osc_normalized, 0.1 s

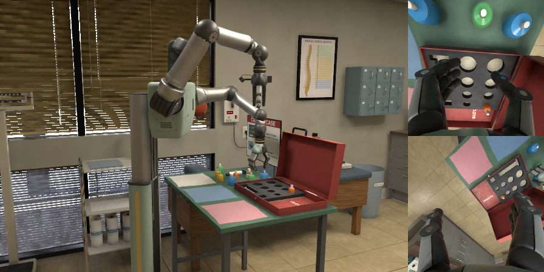R 482 -50 532, 0 0 -100, 0 100 0, 126, tips 0 -75 145, 23 74 147, 0 74 147, -23 74 147. L 489 344 130, 1 1 -100, 85 53 1, 57, tips 0 38 145, 23 -37 146, 0 -37 147, -23 -37 147. Base. Camera 504 -1680 631, -17 97 -15, 99 17 0

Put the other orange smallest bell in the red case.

[0.000, 0.000, 0.000, 0.000, 0.000, 0.000, -1.00, 0.000, 0.000, 0.000, 0.000, 0.000, 0.000, 0.000, 0.000, 0.000, 0.000, 0.000, 0.000, -0.101, 0.095, 0.005, 0.005, -0.002, 0.000, 0.09, 0.000, 0.000, 0.000, 0.000, 0.000, 0.000, 0.000, 0.000, 0.000, 0.000, 0.000, 0.000, 0.000, 0.000, 0.000]
